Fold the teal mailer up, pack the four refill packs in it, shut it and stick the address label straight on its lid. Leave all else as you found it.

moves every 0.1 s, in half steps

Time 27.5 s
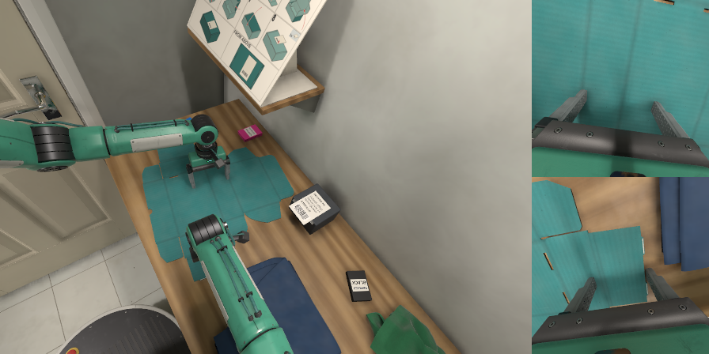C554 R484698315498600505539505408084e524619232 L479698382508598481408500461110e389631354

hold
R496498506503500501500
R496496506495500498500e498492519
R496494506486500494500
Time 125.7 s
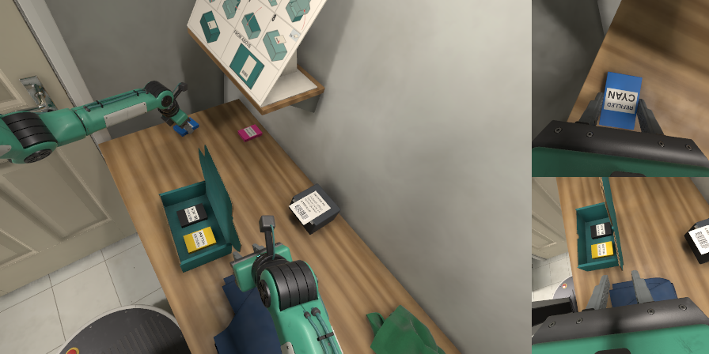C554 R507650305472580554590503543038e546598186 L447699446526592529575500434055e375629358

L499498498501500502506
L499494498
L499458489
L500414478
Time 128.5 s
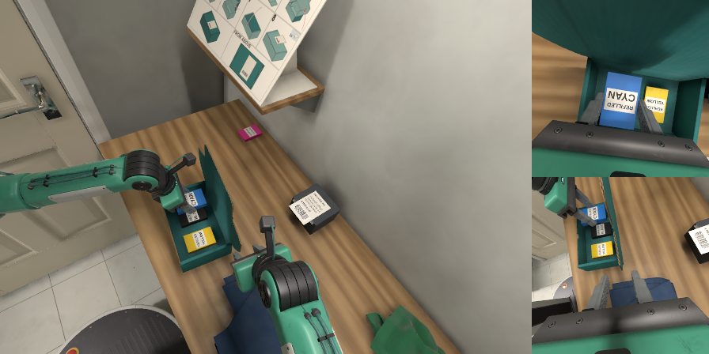C554 R508650305472580554590503543038e546598186 L467677349535592517543500410055e357646325

hold
hold
hold
L498526501
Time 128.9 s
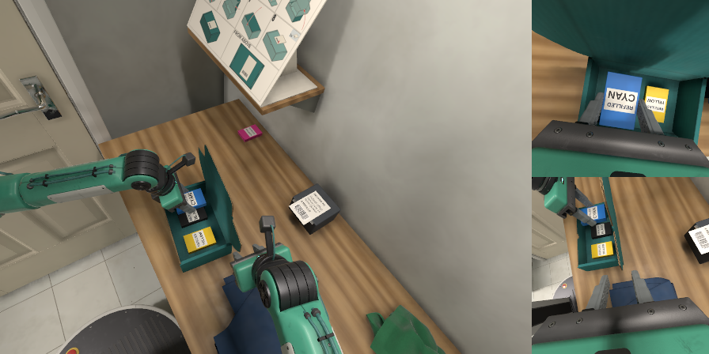C554 R508650305472580554590503543038e546598186 L467677349536592517543500410055e357646325

L498552501
L497562499
L497558499500500500500
L496544497
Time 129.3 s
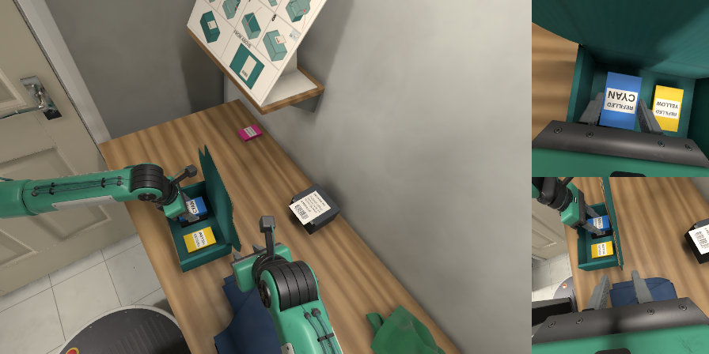C554 R508650305472580554590503543038e546598186 L467691349535592517543500410055e356646323

L496528497500500500517
L499514498
hold
hold
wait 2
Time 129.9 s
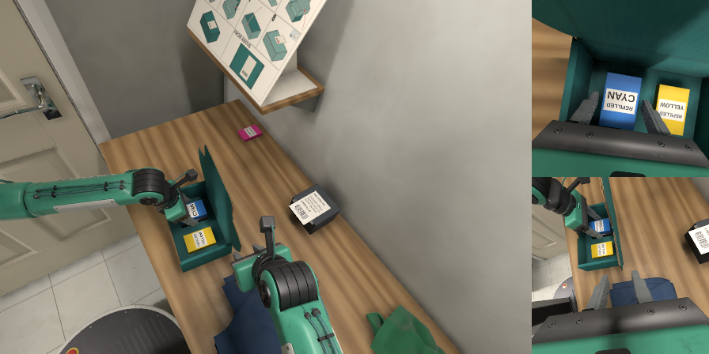C554 R508650305472580554590503543038e546598186 L467694349535592517543500410072e355646322

L498458501
L500418500
L499404498
L499412498
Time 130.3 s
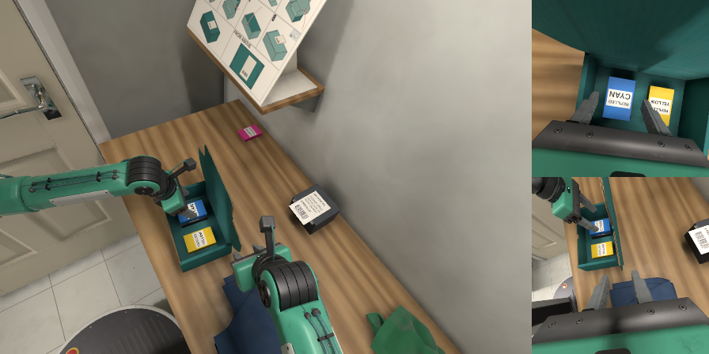C554 R508650305472580554590503543038e546598186 L467679349535592517543500410072e356646324

L500446500
L498482501
hold
L497498499
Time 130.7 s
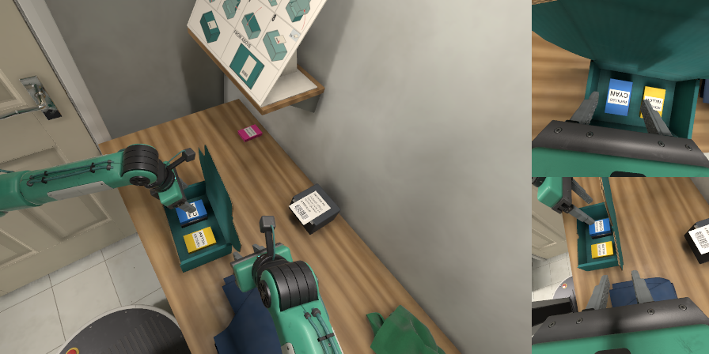C554 R508650305472580554590503543038e546598186 L467673349535592517543500410072e358645326

hold
R498498501 B500500499
R496498502500498500500 L496500500500498500500 B500501497
R495498504 L492500502 B500502495
R495498507500496500500 L490498503500496500500 B500503493
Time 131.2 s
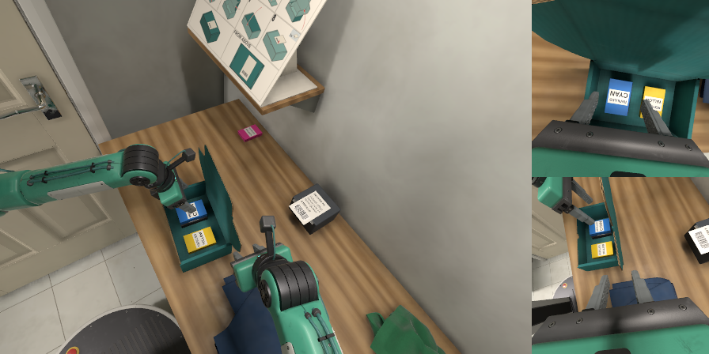C554 R508650305472580554590503543038e545598186 L467673349535592517543500410072e358645327

R495498507 L488498504500496500500 B499504491
R496500509500496500500 L487498502500496500500 B499505488
R492498511501494497500 L485498501500494500500 B499506487
R491498514502494499500 L484500504500494500500 B499506485
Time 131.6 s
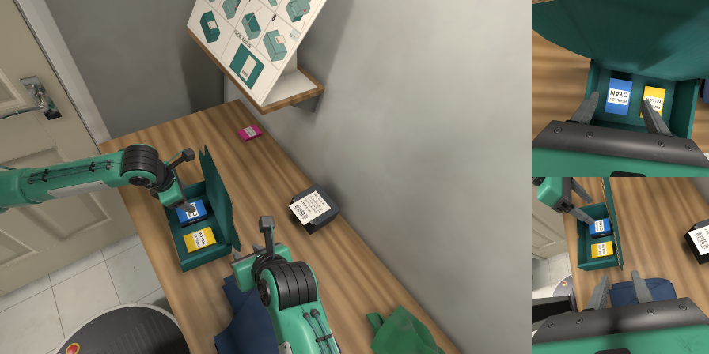C554 R507650305473580554590502543038e542599185 L467673349535592517543500410072e357645329

R491498514500494500500 L482500505500494500500 B499507484
R492498514500492500500 L481498503500494500500 B500507482
R491498517500492500500 L480498505500492500500 B500508481
R491500517500492500500 L478498506502492499500 B499508480
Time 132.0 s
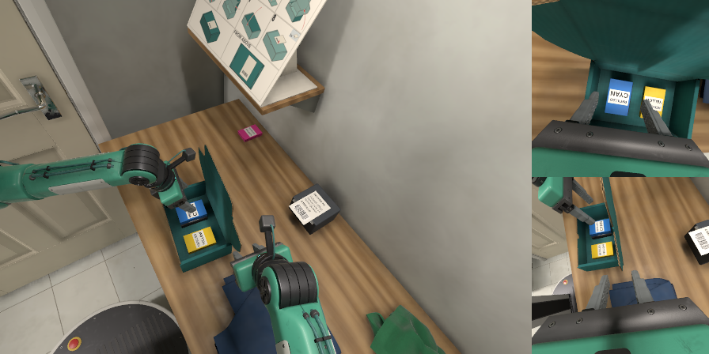C554 R508650305472580554590502543038e537599184 L467673349535592517543500410072e357645332

R490498518500492500500 L478498506502492499500 B499509479
R487496517500492500500 L477498505500490500500 B499509478
R489498519500492500500 L476498507500490500500 B499509477
R492500520500492500500 L476498507500492500500 B499510477
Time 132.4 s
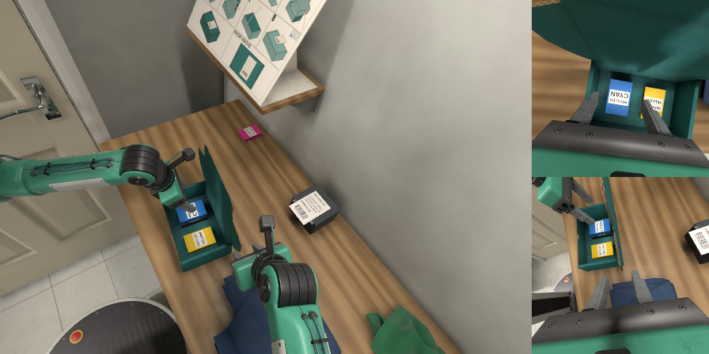C554 R507650305472580554590502543038e531600183 L467673349535592517543500410072e357644337

R491500519500490500500 L476498505500492500500 B499510477
R489498518500490500500 L475498506500490500500 B499510476
R487498520500490500500 L475500507500490500500 B499509476
R489498519499492498500 L477500506500492500500 B499509477
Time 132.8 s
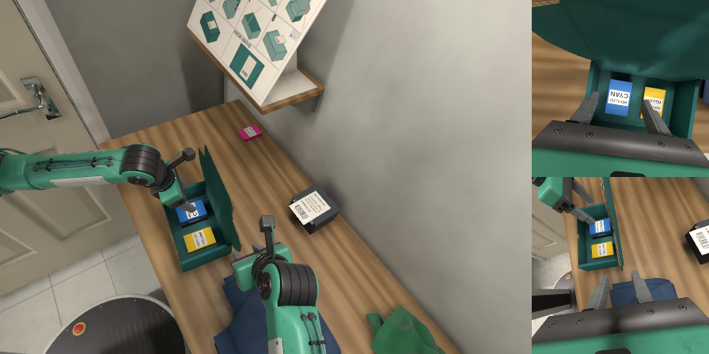C554 R507650305472580553590503543038e525601183 L467673349535592517543500410072e357644342

R491498518500492500500 L478498505500492500500 B499509478
R492498518500492500500 L478498505500490500500 B499509479
R489498518501492499500 L478498506501492499500 B499509479
R489500515501492499500 L479498503501492499500 B499508480
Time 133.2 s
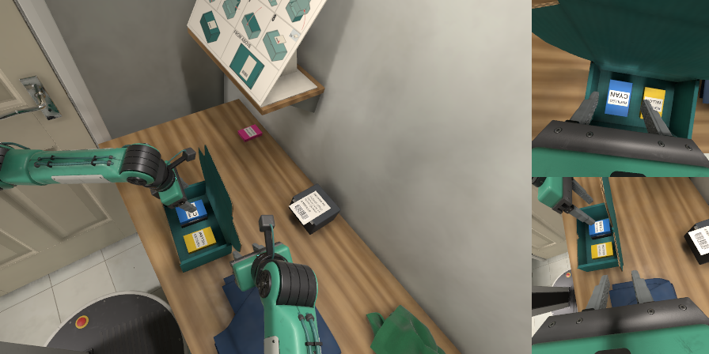C554 R507650305473580554590502543038e519601183 L467673349535592517543500410072e357643346

R491500514500492500500 L480498505500492500500 B499507482
R493498513500494500500 L483498503500494500500 B499507484
R494498511500494500500 L486498503500494500500 B499507485
R494498511500494500500e506494517 L486498503500494500500 B500506486
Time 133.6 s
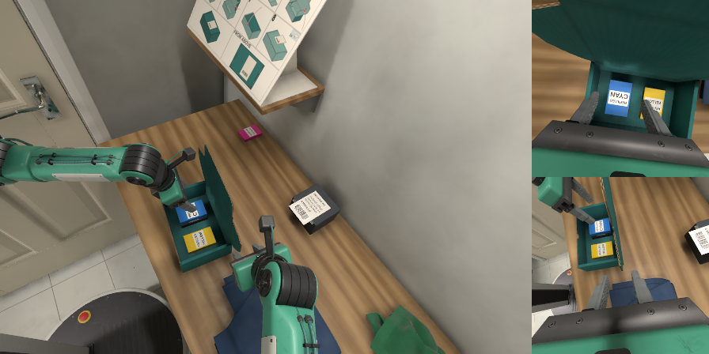C554 R507650305472580554590502543038e514601183 L467673349535592517543500410072e357643349

R493498510500496500500 L486498503500496500500 B500505488
R496498507500496500500 L489500500500496500500 B499504490
R496498504 L492500500 B499503492
R496496502500498500500 L492496500 B500502494
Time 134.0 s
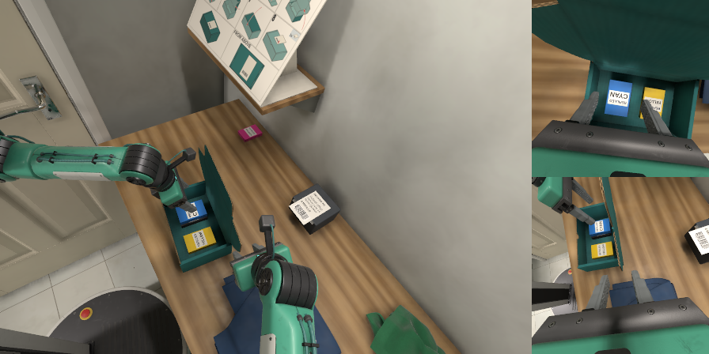C554 R507650305473580554590502543038e512601183 L467673349535592516543500410072e357642351

R497498500 B500502496
L499500499500498500500
L498500499
hold
hold
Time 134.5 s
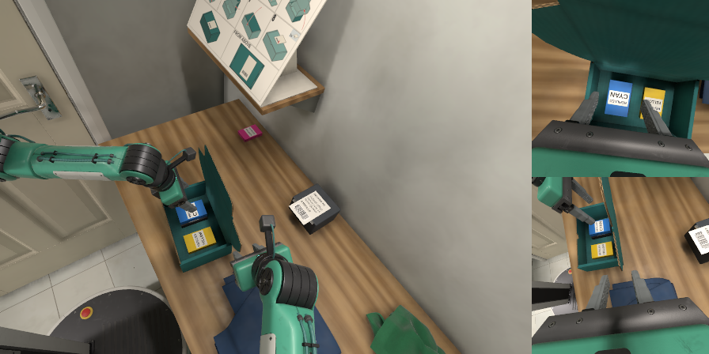C554 R507650305472580554590503543038e512601183 L467673349535592517543500410072e357642352

hold
hold
Le503510476
Le502518446
Le505522430
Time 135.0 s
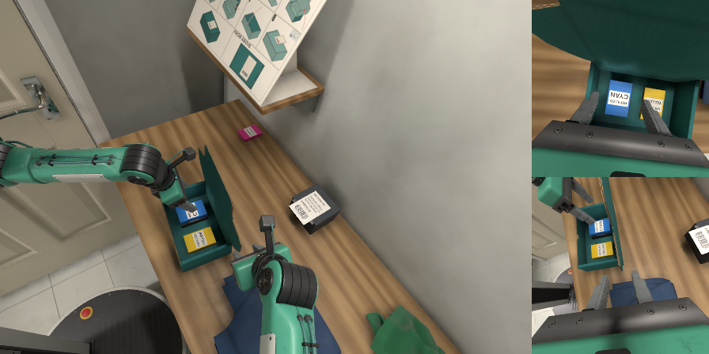C554 R508650305472580553590503543038e512601183 L467673349535592516543500410072e357644346

Le508520427
Le511518427
Le509510447
hold
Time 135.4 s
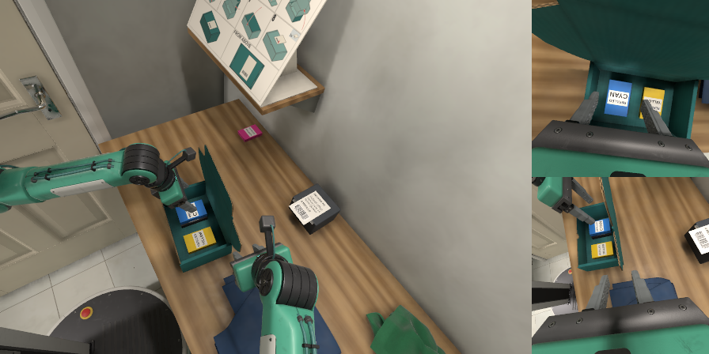C554 R508650305472580554590503543038e512601183 L467673349535592516543500410072e358647332

hold
hold
hold
hold
